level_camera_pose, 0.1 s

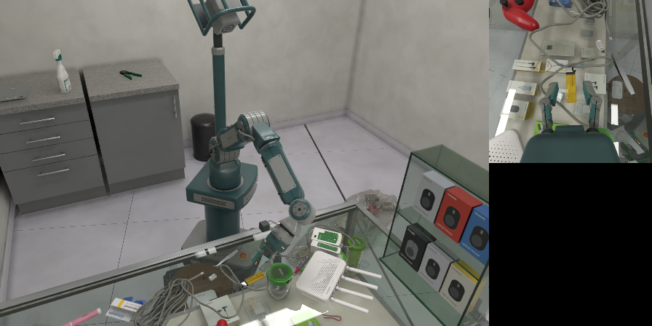R 44 872 824, -65 64 -41, -53 0 84, 38. Base. Camera 937, 0 53 85, 100 0 0
R511718456435564459447500584038 B500500500

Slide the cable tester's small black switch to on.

R511718456435564459446500584038
